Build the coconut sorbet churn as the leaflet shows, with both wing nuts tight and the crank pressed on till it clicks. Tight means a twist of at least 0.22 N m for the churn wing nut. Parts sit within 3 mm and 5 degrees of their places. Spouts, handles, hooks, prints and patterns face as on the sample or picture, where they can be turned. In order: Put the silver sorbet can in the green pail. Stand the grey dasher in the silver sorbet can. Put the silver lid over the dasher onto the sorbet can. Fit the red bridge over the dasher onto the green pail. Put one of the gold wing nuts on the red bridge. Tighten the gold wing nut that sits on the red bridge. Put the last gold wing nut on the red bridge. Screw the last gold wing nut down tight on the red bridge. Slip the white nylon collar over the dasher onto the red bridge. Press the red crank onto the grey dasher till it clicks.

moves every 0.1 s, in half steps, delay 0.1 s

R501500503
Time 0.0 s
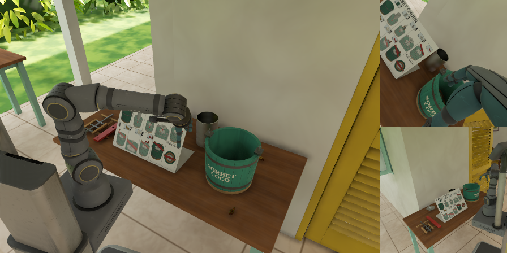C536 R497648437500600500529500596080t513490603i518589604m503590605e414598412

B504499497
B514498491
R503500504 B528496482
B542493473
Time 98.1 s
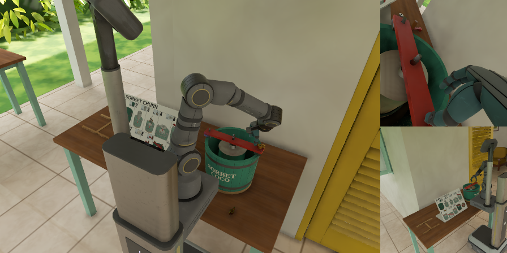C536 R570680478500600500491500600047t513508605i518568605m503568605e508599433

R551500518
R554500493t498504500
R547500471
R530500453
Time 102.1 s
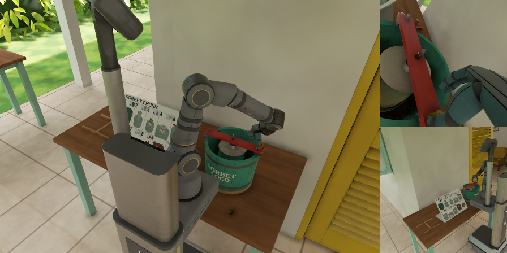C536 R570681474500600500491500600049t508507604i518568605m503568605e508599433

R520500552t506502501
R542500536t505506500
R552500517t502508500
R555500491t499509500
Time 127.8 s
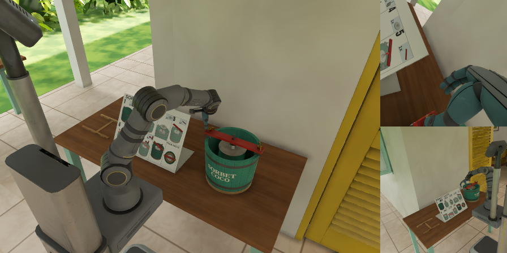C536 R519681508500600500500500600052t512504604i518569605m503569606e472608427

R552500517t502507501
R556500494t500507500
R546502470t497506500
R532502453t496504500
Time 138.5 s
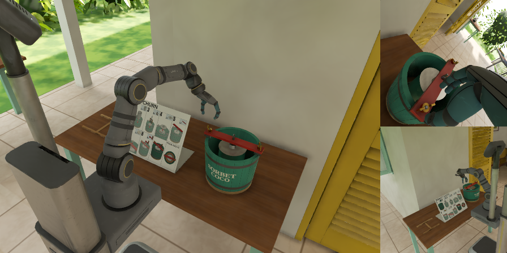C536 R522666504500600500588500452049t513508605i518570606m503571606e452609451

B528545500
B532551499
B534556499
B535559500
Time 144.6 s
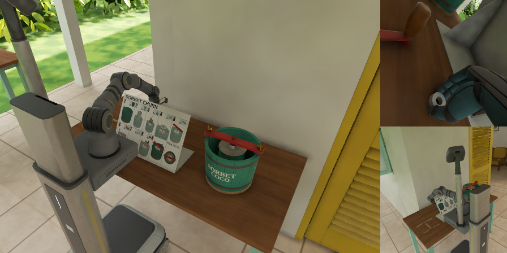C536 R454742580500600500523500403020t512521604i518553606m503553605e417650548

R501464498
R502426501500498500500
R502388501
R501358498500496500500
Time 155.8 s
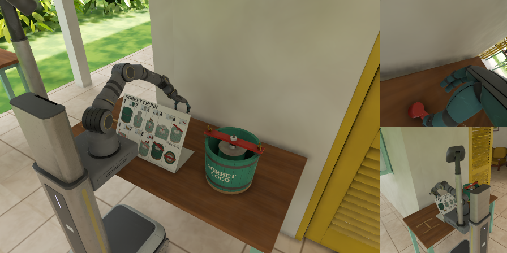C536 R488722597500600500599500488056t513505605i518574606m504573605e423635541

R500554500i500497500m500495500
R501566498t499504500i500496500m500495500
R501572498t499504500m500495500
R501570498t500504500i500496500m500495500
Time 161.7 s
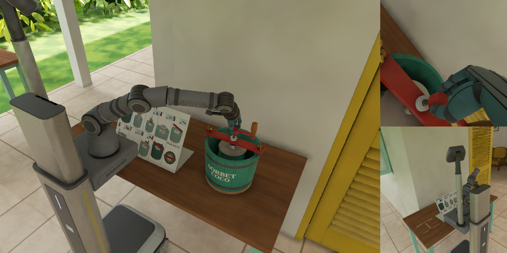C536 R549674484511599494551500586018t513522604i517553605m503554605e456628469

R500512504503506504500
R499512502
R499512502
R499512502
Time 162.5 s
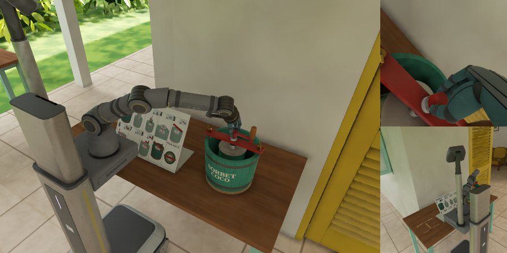C536 R549678484508600496554500584018t513522604i517553605m503554605e456628468

R501512503
R499514502
R499514502
hold
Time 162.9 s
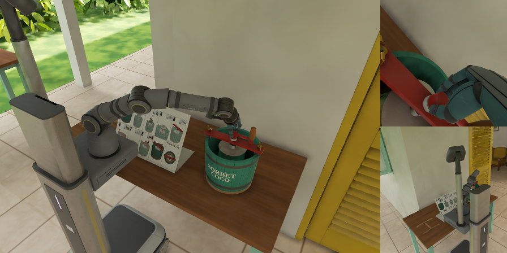C536 R549679484508600496554499584018t513522604i517553605m503554605e456629468

hold
R502512501
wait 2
R502510501t502520494i500487496m500492498
R501508498t500507499i500496499m500497500
R501504498500500500500t500499500i500501500m500501500
R499502497t500499500i499501500
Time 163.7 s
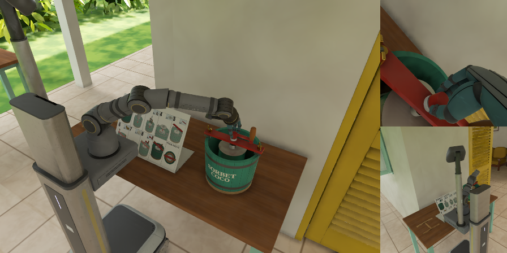C536 R549680484508600496554499584020t513521604i518553605m503554605e456629468

R501498498t500499500i499502500m500502500
R500492500t500498500i500502500m500502500
R500476500t500495500i500507500m500506500
R499456502t500489500i500514500m500511500
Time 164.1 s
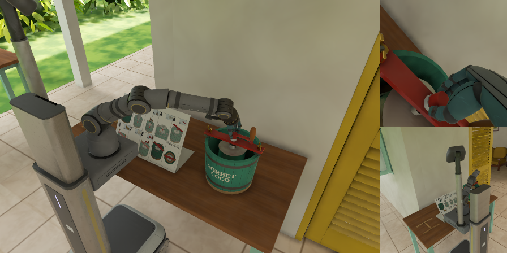C536 R549679484508600496554499584025t513519604i517556605m503557605e456628468

R499428502t500488500i500515500m500514500
R497406501500502500500
R487394500500512500500t500496500
R473394499500526500500i500501500
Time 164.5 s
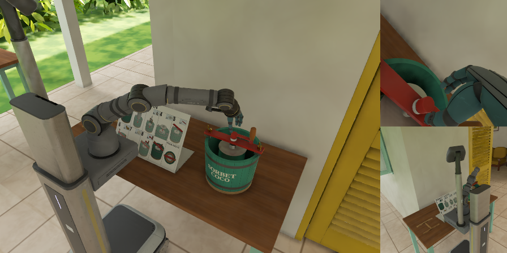C536 R549668484508600496555499584050t513508604i517571605m503570605e456628469

R453412500500544500500
R439436499500556500500
R440460497500554500500
R450474496500544500500
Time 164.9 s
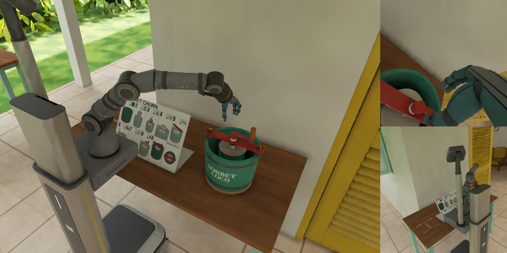C536 R542654483507600494573499568052t513507604i517572605m503571605e446616472

R471486498500526500500
hold
hold
R499500502
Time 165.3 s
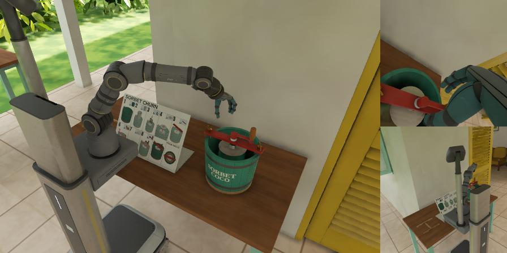C536 R537652483507600493583499556052t513507605i517572605m503571605e436608475

hold
hold
hold
hold
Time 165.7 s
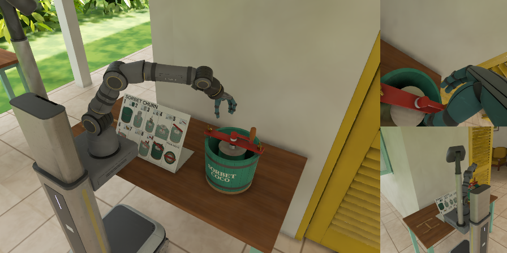C536 R537652483506600493583499556052t513507605i517572605m503571605e436608475

hold
hold
hold
hold
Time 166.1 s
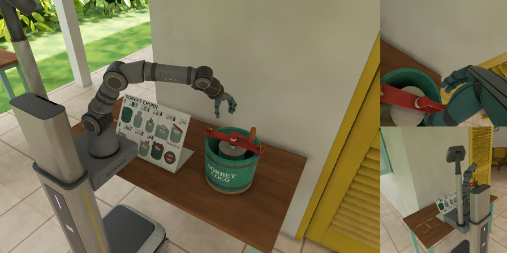C536 R537652483506600493583499556052t513507605i517572605m503571605e436608475

done
